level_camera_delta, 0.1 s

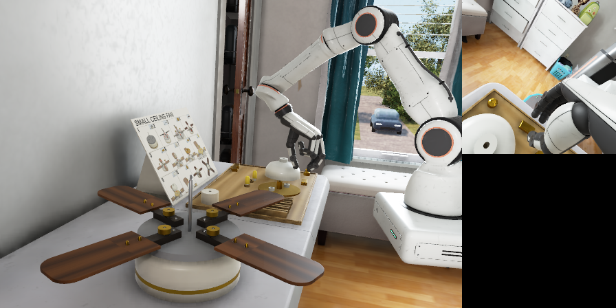R 275 355 1412, 0 100 -1, 98 -1 -22, 28, tips 21 42 177, 34 91 178, 9 91 178, -14 57 94, -30 56 84. Base. Camera 432, 1 23 97, 100 -5 0

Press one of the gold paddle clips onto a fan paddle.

R500500499500500500501t500499500i500500500m500500500r500500500l500500500
